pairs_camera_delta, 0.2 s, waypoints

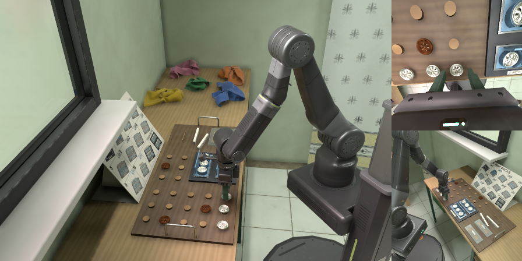R 113 224 1297, 4 84 54, 17 -54 83, 52. Base. Camera 938, -5 -84 -53

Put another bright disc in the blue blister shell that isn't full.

position x=+0 y=+12 z=+8 | base forward=+0 left=+0 turn_left=+0.0
